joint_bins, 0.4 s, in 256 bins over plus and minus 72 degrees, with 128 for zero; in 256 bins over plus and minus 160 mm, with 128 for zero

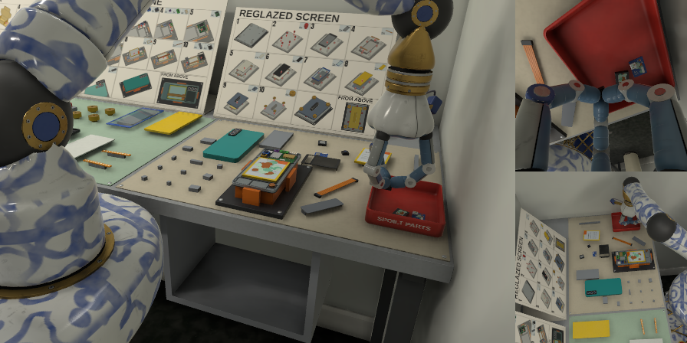R joints -2 48 -63 95 46 67 66, 437 -305 45, -1 1 -100, -74 -67 0, 4, tips 0 -10 132, 9 5 133, -8 5 133. Torso joints 433. Base. Camera -152 -419 324, 78 46 -42, 52 -85 3

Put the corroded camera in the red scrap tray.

131 130 129 127 130 128 130 0 128 128 128 128 128 128 128 128 128 128 128 128 128
